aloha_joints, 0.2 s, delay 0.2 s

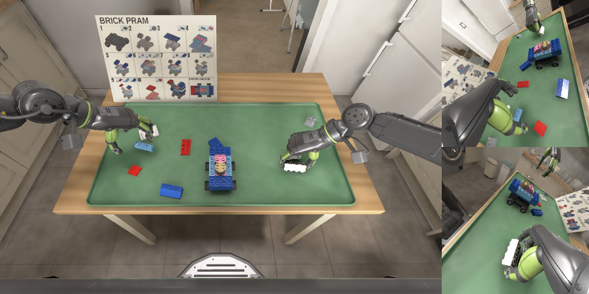R joints 62 59 -84 93 111 -56 -63, 419 -230 28, -9 1 -100, 11 99 0, 38, tips 15 10 124, 14 83 125, 7 44 63, -10 41 57, -22 42 51. L joints 107 70 -123 116 -81 36 163, 426 236 136, 0 1 -100, -57 82 0, 69, tips 15 -4 125, 24 -89 126, 6 -89 126, -10 -40 66, -22 -39 59. Torso joints 457. Base. Head 0 55. Camera 95 0 595, 57 0 -82, 0 -100 0
[1.876, 1.216, -2.151, 2.018, -1.421, 0.633, 2.840, 0.72, 0.015, -0.004, 0.125, 0.024, -0.089, 0.126, 0.006, -0.089, 0.126, -0.010, -0.040, 0.066, -0.022, -0.039, 0.059, 1.082, 1.037, -1.461, 1.629, 1.939, -0.970, -1.102, 0.40, 0.015, 0.010, 0.124, 0.014, 0.083, 0.125, 0.007, 0.044, 0.063, -0.010, 0.041, 0.057, -0.022, 0.042, 0.051, 0.457, 0.000, 0.000, 0.000, 0.000, 0.961]

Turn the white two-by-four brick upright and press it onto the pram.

[1.877, 1.218, -2.152, 2.020, -1.421, 0.633, 2.840, 0.72, 0.015, -0.005, 0.125, 0.024, -0.089, 0.126, 0.006, -0.089, 0.126, -0.010, -0.040, 0.066, -0.021, -0.039, 0.059, 1.111, 0.749, -1.466, 1.108, 2.163, -1.473, -1.151, 0.24, 0.016, 0.032, 0.122, 0.017, 0.063, 0.123, 0.007, 0.045, 0.063, -0.010, 0.042, 0.056, -0.022, 0.042, 0.051, 0.457, 0.000, 0.000, 0.000, 0.002, 0.960]
